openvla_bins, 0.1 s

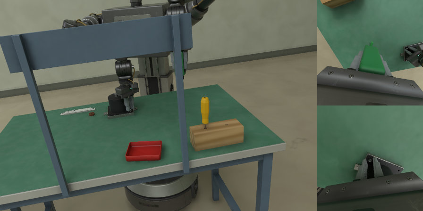R -143 11 1341, 10 91 41, -69 36 -63, 18. L 93 -174 1159, 10 91 41, -94 -4 33, 42. Base. Camera 575, -10 -91 -41

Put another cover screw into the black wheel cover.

127 115 122 128 128 128 41 128 128 128 128 128 128 70 128 128 128
